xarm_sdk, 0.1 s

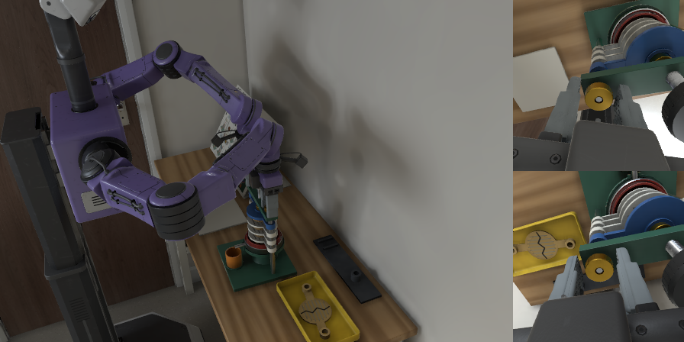R 439 -303 246, 0 0 -100, 8 100 0, 38. L 447 -146 246, 0 0 -100, -42 -91 0, 38. Base. Camera 94 -1236 974, 27 81 -52, 93 -36 -6
right.set_servo_cartesian([438.6, -303.4, 245.8, 180.0, -0.2, 175.2])
right.set_gripper_position(347)
left.set_servo_cartesian([447.4, -146.4, 246.1, 180.0, -0.2, -24.8])
left.set_gripper_position(344)
base.move(0.0, 0.0, 0.0)

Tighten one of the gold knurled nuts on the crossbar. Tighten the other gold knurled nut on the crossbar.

right.set_servo_cartesian([438.7, -303.7, 246.2, 179.9, -0.2, 210.7])
left.set_servo_cartesian([447.4, -146.7, 246.3, 180.0, -0.2, 10.7])
